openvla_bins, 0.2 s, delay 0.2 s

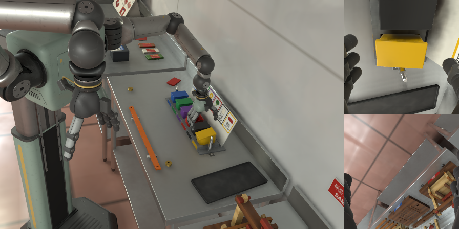R -200 56 836, -11 81 58, 50 -46 73, 126, tips 0 -75 145, 23 74 147, 0 74 147, -23 74 147. L 151 33 1646, 9 76 64, 94 -28 20, 107, tips 0 63 145, 23 -61 147, 0 -61 147, -23 -61 147. Base. Camera 1101, 11 -81 -58

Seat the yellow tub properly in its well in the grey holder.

128 128 128 128 128 128 255 128 128 128 128 128 128 128 128 128 128 128 128 128 129 127 128 128 128 217 128 128 128 128 128 128 128 128 128 128 128 128 128 128 128
